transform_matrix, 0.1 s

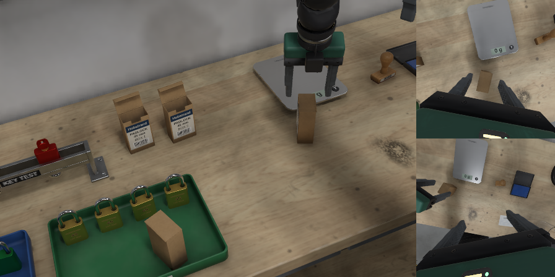R 473 -219 292, 0 0 -100, 0 -100 0, 110. L 600 -39 127, 13 -16 -98, -79 -62 0, 71. Camera 161 664 765, 54 -49 -68, -72 -68 -8
right matrix: 1.000 0.000 -0.001 0.473 0.000 -1.000 0.000 -0.219 -0.001 0.000 -1.000 0.292; gripper: 0.110
left matrix: 0.603 -0.787 0.129 0.600 -0.771 -0.617 -0.161 -0.039 0.206 -0.002 -0.978 0.127; gripper: 0.071

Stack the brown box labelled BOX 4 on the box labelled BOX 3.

right matrix: 1.000 0.000 -0.001 0.473 0.000 -1.000 -0.001 -0.219 -0.001 0.001 -1.000 0.291
left matrix: 0.600 -0.790 0.127 0.601 -0.773 -0.613 -0.161 -0.039 0.205 -0.002 -0.979 0.122
